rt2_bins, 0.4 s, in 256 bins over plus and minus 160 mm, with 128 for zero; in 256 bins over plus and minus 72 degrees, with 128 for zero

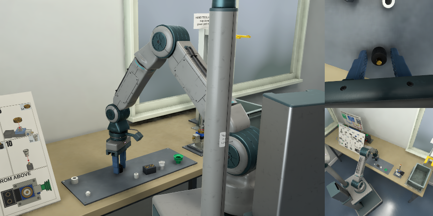R 498 250 18, 0 0 -100, -77 64 0, 41. Base. Camera -665 463 610, 91 -30 -29, -31 -95 1

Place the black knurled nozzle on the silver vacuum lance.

0 128 128 130 128 128 128 254 128 128 128
